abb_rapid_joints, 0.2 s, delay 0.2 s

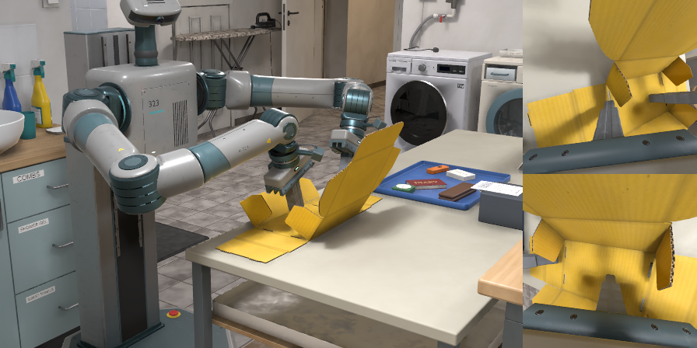R joints 78 30 -72 106 89 -85 74, 577 -35 16, 0 35 -94, -1 -94 -35, 0. L joints 85 46 -81 110 -85 69 -120, 600 124 29, 11 -46 -88, -6 -89 46, 0. Torso joints 533. Base. Camera 1412 -1330 570, -57 78 -28, 81 59 0
T_ROB_R: MoveAbsJ [78.5,30.3,-72.2,106.0,89.3,-84.6,74.2], vmax, fine, tool0;
T_ROB_R: g_MoveTo 0.0;
T_ROB_L: MoveAbsJ [84.6,46.2,-81.0,109.5,-84.8,68.5,-120.0], vmax, fine, tool0;
T_ROB_L: g_MoveTo 0.0;
Set_torso [533.1];
Set_base [0.0,0.0,0.0];

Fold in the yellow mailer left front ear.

T_ROB_R: MoveAbsJ [78.3,30.2,-72.5,105.7,88.9,-84.5,74.1], vmax, fine, tool0;
T_ROB_L: MoveAbsJ [87.0,58.6,-81.3,118.2,-75.5,73.9,-121.7], vmax, fine, tool0;
T_ROB_L: g_MoveTo 0.1;
Set_torso [527.3];
Set_base [-0.1,-0.1,0.0];
